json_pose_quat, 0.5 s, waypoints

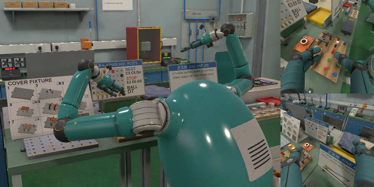R 405 -424 403, 89 21 -42, 28 -96 11, 126, tips 0 -75 146, 12 74 147, -12 74 147. L 473 28 214, 2 -78 -63, -100 -7 7, 34, tips 0 27 146, 12 -25 147, -12 -25 147. Base. Camera -642 956 547, 70 -67 -23, -70 -72 -1
{"right": {"position": [0.405, -0.424, 0.403], "rotation": [0.031, -0.829, -0.146, -0.540], "gripper": 0.126, "thumb": [0.000, -0.075, 0.146], "index": [0.012, 0.074, 0.147], "middle": [-0.012, 0.074, 0.147]}, "left": {"position": [0.473, 0.028, 0.214], "rotation": [0.314, 0.671, -0.604, 0.295], "gripper": 0.034, "thumb": [0.000, 0.027, 0.146], "index": [0.012, -0.025, 0.147], "middle": [-0.012, -0.025, 0.147]}, "base": [0.000, 0.000, 0.000]}

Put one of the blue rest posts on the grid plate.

{"left": {"position": [0.420, -0.015, 0.188], "rotation": [0.251, 0.777, -0.561, 0.136], "thumb": [0.000, 0.026, 0.146]}}
